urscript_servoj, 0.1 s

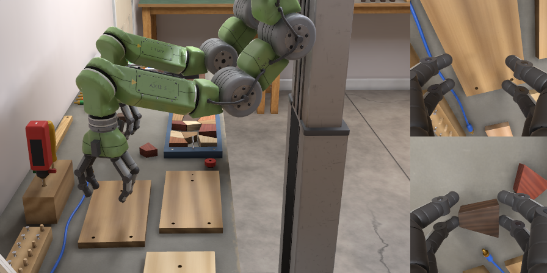R joints -19 -17 46 80 128 139 -7, 429 -76 66, 0 1 -100, -89 45 0, 47, tips 19 -31 147, 18 31 146, -18 34 147, -18 -34 147. L joints 21 -31 64 75 53 -138 15, 397 318 89, 0 0 -100, -96 29 0, 65, tips 19 40 146, 18 -41 147, -18 -41 147, -18 41 147. Torso joints 809. Base. Camera 189 1386 679, -1 -92 -40, -100 1 0
servoj([-0.3306, -0.2930, 0.7988, 1.3912, 2.2256, 2.4175, -0.1276]) # right
rq_move(161) # right
set_thumb([0.019, -0.031, 0.147]) # right
set_index([0.018, 0.031, 0.146]) # right
set_middle([-0.018, 0.034, 0.147]) # right
set_ring([-0.018, -0.034, 0.147]) # right
servoj([0.3637, -0.5464, 1.1247, 1.3099, 0.9188, -2.4114, 0.2606]) # left
rq_move(124) # left
set_thumb([0.019, 0.040, 0.146]) # left
set_index([0.018, -0.041, 0.147]) # left
set_middle([-0.018, -0.041, 0.147]) # left
set_ring([-0.018, 0.041, 0.147]) # left
set_torso([0.809])
set_base([0.000, 0.000, 0.0000])

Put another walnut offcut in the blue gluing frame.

servoj([-0.3259, -0.4935, 0.8876, 1.5284, 2.1983, 2.4861, -0.2421]) # right
rq_move(160) # right
set_index([0.018, 0.032, 0.146]) # right
set_middle([-0.018, 0.028, 0.146]) # right
set_ring([-0.018, -0.028, 0.146]) # right
servoj([0.3640, -0.5505, 1.1263, 1.3138, 0.9192, -2.4120, 0.2607]) # left
set_middle([-0.018, -0.040, 0.147]) # left
set_ring([-0.018, 0.040, 0.147]) # left
